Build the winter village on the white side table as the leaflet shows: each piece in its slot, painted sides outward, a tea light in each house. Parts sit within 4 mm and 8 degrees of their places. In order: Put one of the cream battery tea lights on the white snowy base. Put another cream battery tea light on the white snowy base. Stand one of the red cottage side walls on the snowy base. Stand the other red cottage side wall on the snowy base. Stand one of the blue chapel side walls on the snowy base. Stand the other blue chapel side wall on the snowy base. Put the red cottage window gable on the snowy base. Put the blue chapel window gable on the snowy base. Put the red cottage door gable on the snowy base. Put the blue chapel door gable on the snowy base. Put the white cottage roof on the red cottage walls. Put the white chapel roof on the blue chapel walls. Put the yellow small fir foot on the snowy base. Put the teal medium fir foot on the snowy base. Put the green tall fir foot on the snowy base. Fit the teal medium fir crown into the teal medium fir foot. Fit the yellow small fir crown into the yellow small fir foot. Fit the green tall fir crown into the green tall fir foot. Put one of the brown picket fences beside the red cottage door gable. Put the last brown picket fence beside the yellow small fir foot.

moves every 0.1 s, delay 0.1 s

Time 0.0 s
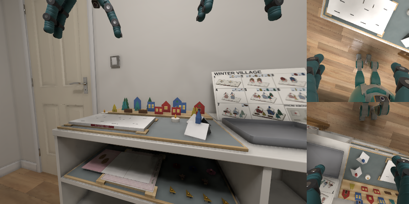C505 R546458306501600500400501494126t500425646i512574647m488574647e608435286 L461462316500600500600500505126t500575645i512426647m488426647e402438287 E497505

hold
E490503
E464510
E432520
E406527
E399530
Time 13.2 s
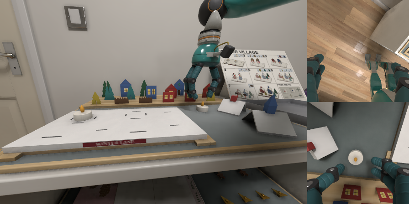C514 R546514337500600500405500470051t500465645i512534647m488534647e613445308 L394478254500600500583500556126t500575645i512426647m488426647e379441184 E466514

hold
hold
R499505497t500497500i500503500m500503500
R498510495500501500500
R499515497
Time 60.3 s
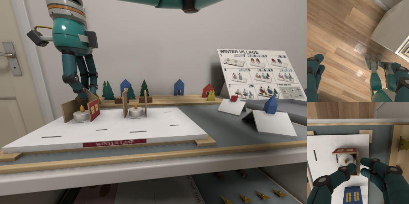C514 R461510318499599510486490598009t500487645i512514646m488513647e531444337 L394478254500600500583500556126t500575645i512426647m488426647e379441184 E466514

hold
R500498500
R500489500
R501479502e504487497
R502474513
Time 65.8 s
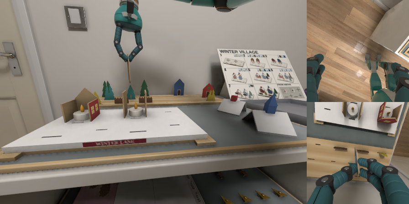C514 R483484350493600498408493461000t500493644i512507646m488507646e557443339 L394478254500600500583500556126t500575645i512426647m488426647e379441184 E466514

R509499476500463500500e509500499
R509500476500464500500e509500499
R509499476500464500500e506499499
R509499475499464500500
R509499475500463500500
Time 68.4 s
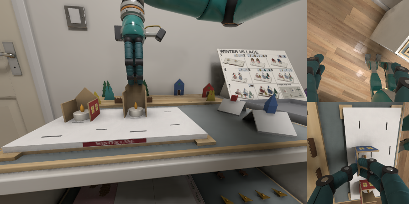C514 R492503324503599489513489401000t500493644i512507646m488507646e564452340 L394478254500600500583500556126t500575645i512426647m488426647e379441184 E466514

R500505499
R500504499t500525484m500477488
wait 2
Rt500514493i500488495m500488495
Rt500501500i500499500m500499500
Rt500499500i500501500m500501500
Rt500498500i500503500m500503500
Rt500497499i500503499m500503499
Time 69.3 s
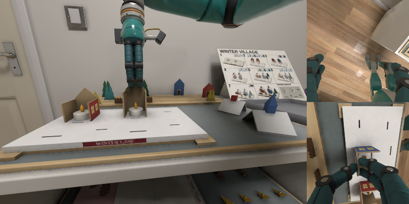C514 R492504324503599489513489401000t500492645i512508647m488508647e564453340 L394478254500600500583500556126t500575645i512426647m488426647e379441184 E466514

Rt500495500i500505500m500506500
Rt500494500m500505500
Rt500496501
hold
hold
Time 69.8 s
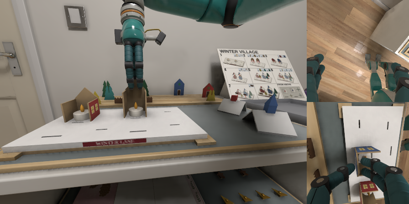C514 R492505324503599489513489401011t500485645i512513646m488514647e564453340 L394478254500600500583500556126t500575645i512426647m488426647e379441184 E466514

R500494500
R500485500
R502477502500503500500
R506472505500507500500
R514478510500516500500
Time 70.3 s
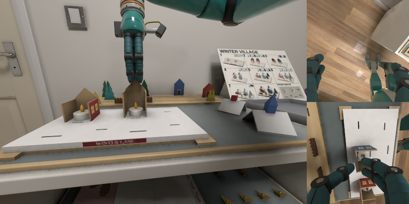C514 R493499324503599489511489401012t500485645i512514646m488514647e564451340 L394478254500600500583500556126t500575645i512426647m488426647e379441184 E466514

R524491517500526500500e531492491
R530500521500533500500e540495488
R532503522501535500500e539497486
R531505522500535499500e537498485
R531504522500535500500
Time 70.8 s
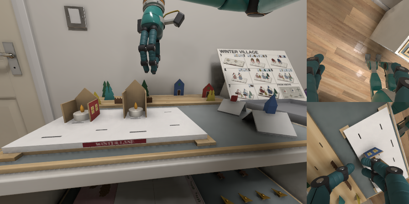C514 R505494333497599490463490407012t500485645i512514646m488514647e580447335 L394478254500600500583500556126t500575645i512426647m488426647e379441184 E466514

R531504522500535500500
R532504521500534499500
R531503521500534499500
R531503522501535499500
R531504522501535500500
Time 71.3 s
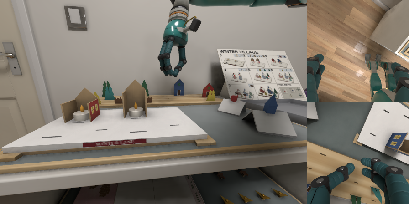C514 R524496346492600495411490456012t500485645i512514646m488514647e599446323 L394478254500600500583500556126t500575645i512426647m488426647e379441184 E466514

R531504521500535500500
R531504521500535499500
R531503522500534499500
R531504522500534499500
R531504521500535500500
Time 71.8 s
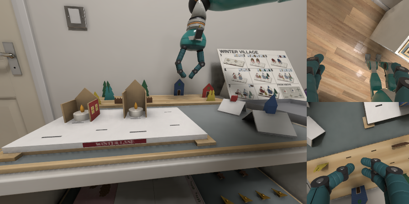C514 R539498357491600500401491514012t500485645i512514646m488514647e607445316 L394478254500600500583500556126t500575645i512426647m488426647e379441184 E466514

R530504521500535500500
R531503521500535499500
R531503521500535499500
R530504521500534499500
R530504521500534499500
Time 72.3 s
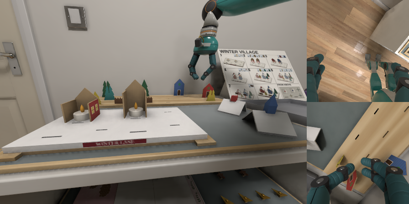C514 R557500368494600505431492572012t500485645i512514646m488514647e611444311 L394478254500600500583500556126t500575645i512426647m488426647e379441184 E466514

R531504522500535499500
R528503520501531500500
R521503515500525500500
R514501509500516499500
R506501504500507499500
